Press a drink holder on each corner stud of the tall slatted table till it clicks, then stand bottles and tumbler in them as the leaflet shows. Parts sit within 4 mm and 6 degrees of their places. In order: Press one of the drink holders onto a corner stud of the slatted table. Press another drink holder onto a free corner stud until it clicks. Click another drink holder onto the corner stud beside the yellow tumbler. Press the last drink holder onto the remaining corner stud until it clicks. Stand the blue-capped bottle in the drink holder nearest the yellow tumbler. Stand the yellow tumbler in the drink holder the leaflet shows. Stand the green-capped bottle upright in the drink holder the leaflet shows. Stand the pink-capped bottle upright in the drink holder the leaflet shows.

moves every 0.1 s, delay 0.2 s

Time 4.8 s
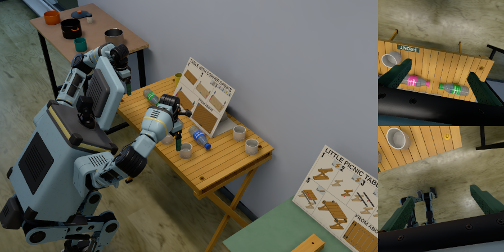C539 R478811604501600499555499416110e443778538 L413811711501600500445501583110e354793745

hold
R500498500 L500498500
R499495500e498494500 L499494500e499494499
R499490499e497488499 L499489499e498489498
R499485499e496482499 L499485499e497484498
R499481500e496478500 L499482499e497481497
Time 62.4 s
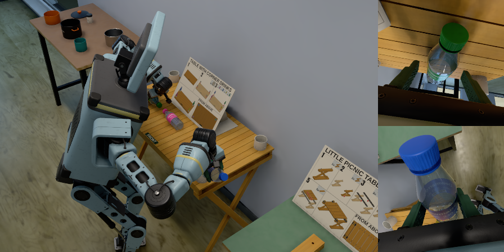C539 R526813552523597500417520447056e474777488 L443869772465577554416500446083e408778766

L498504503500500500500
L500500500
L500499499500500500460
L500499500500500500460
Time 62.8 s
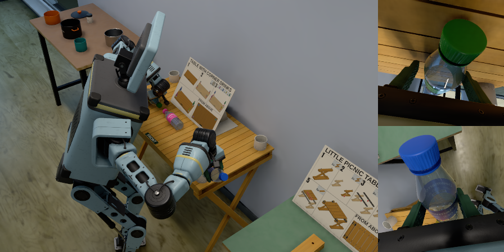C539 R526813552523597500417520447056e474777488 L442872774465577554416500446083e408778766

L500500500500500500460
hold
hold
hold
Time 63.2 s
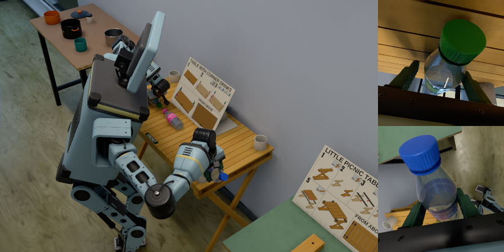C539 R526813552523597500417520447056e474777488 L442872774465577554416500446083e408778766

L500500500500500500460
L500500500500500500460
L500500500500500500490
L500500500500500500490
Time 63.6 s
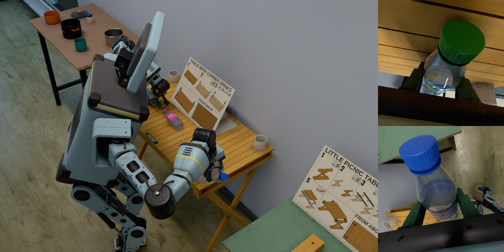C539 R526813552523597500417520447056e474777488 L442872774465577554416500446056e408778766

L500497500500500500490
L500484500
L503469498
L512464487
L522467476
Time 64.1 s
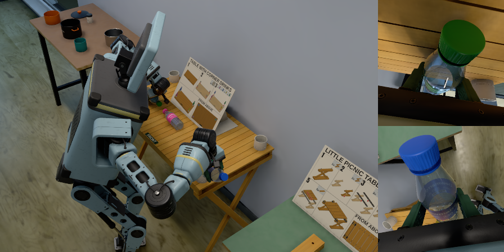C539 R526813552523597500417520447056e474777488 L442866774466577554416500446056e404776766

L531475469
L535483465
L536489463e550507499
L536491462
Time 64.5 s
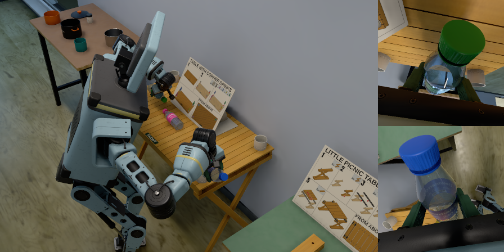C539 R526813552523597500417520447056e474777488 L456854759465577554416500446056e413778767

L537491462
L536493461499499499500
L536495460497496494500
L537495459494493489500
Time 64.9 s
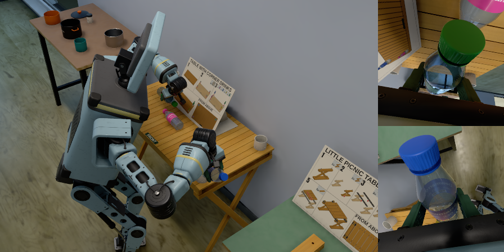C539 R526813552523597500417520447056e474777488 L472851742466578553417501445056e436780763

L538495459492492487500
L538495460491492487500e527499488
L538496460491492487500e527498487
L539495459492492487500e527499486
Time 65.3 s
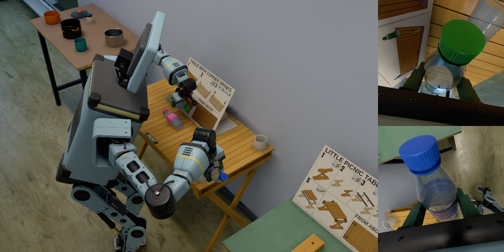C539 R526813552523597500417520447056e474777488 L488849724476589539425508435056e450781758

L539494459492492487500e526500485
L539494459492492487500e525500484
L539494460492492487500
L539494460492492487500
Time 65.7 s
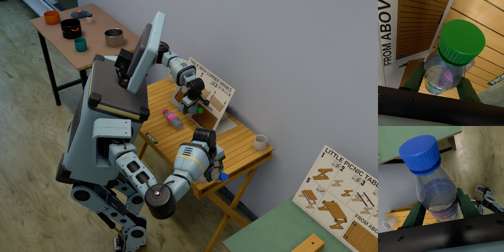C539 R526813552523597500417520447056e474777488 L503847709488595527434513426056e461781752

L540495460491492487500
L540495460491492487500
L541494461492492487500
L542494462492492486500
